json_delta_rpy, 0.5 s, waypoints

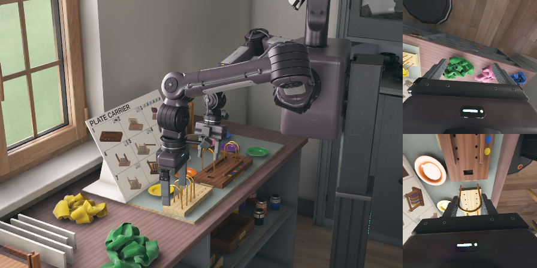R 423 -74 135, 4 22 -98, -98 18 0, 53. L 332 506 285, 0 0 -100, 0 100 0, 110. Base. Camera -159 1765 973, 29 -88 -36, -95 -32 0

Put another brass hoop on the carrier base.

{"right": {"position": {"x": -25.6, "y": -132.3, "z": -1.7}, "rotation": {"roll": 4.6, "pitch": -0.6, "yaw": -1.0}, "grip": 0.40}, "left": {"position": {"x": -0.3, "y": -0.2, "z": 0.2}, "rotation": {"roll": 0.1, "pitch": -0.1, "yaw": 0.0}}, "base": {"forward": -0.1, "left": 0.0, "turn_left": 0.0}}
